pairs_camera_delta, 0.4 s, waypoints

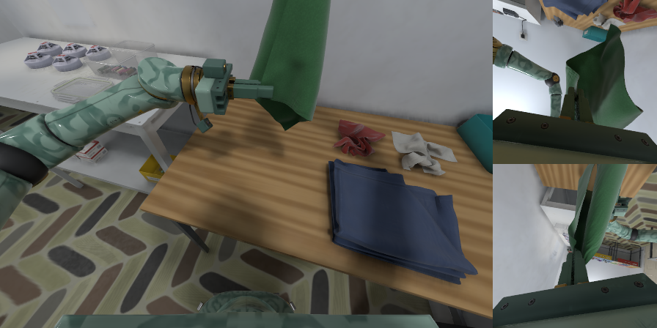R 104 -325 141, -70 2 71, -19 96 -21, 2. L 39 -141 313, 100 8 -6, 10 -78 61, 4. Base. Head 0 52. Camera 1245, 0 -62 -79

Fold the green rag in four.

R: position x=+0 y=+0 z=+0 rotation rx=+0.0 ry=+0.0 rz=-0.1 grip=-1 | L: position x=+0 y=+0 z=+0 grip=-4 | base forward=+0 left=+0 turn_left=+0.0
